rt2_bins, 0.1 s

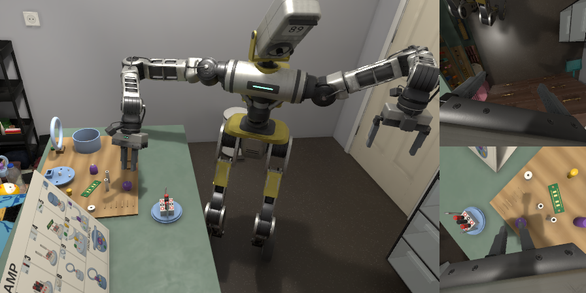R 430 -391 110, 37 6 -93, -9 -99 -10, 25. L 357 401 333, 0 0 -100, 0 100 0, 110. Base. Camera 1208 40 798, -82 -13 -56, -22 97 9

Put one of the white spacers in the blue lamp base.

0 126 112 126 126 135 119 197 128 128 128 128 128 128 0 128 128 128
